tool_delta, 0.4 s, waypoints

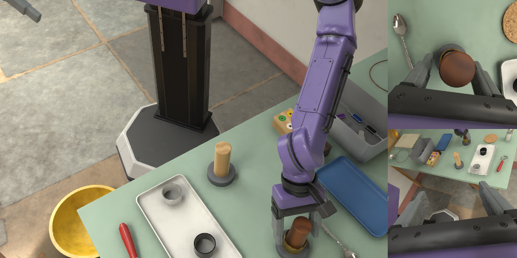R -300 463 722, 75 58 -32, -47 12 -88, 94. L 215 795 353, 8 92 -38, -98 0 -20, 70. Camera 857, 0 78 63, 100 0 0

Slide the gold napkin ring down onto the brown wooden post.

R500499500 L502500412500500499519
